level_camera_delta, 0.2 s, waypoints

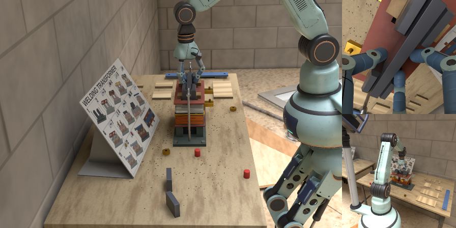R 40 607 1569, 3 100 -1, -100 3 5, 34, tips 0 -26 147, 21 14 146, -20 13 145. Base. Camera 802, -2 43 90, 100 4 0

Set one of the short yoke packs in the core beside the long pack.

R498475493500500500503t500500500i502500501m497500501 B500500500
